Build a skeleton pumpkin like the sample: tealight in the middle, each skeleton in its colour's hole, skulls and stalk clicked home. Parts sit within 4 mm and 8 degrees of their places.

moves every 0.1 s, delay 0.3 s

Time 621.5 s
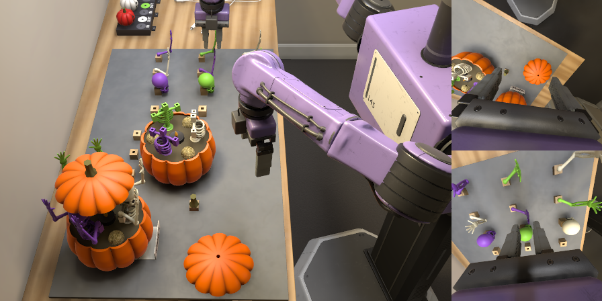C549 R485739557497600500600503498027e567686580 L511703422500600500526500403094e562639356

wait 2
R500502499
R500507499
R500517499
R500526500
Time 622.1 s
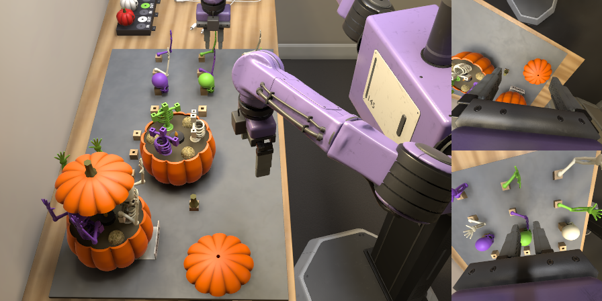C549 R486740558498600501600502499027e568686580 L511703422500600500526500403094e562639356

R500533500
R500535500
R500529500
R500520500
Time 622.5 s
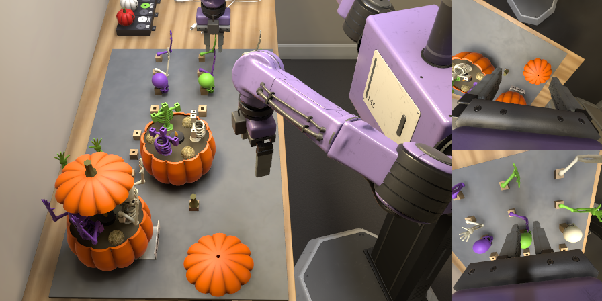C549 R486744558498600501600502499027e568686580 L511703422500600500526500403094e562639356

R500511500
hold
hold
R500500500500500501479
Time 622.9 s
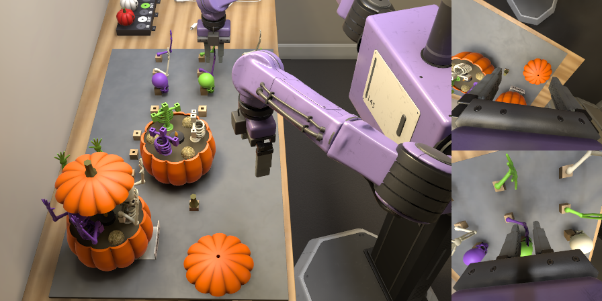C549 R485754558498600501600502499027e567686580 L511703422500600500526500403094e562639356

hold
hold
R500499500500500500500
hold
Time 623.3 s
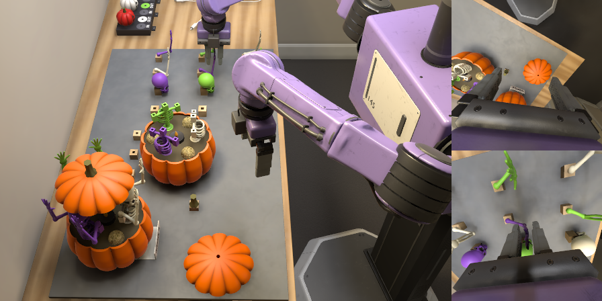C549 R485755558498600501600502499025e567686579 L511703422500600500526500403094e562639356

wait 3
R500497500
R500492500
R500480499
R500468499
R500457499
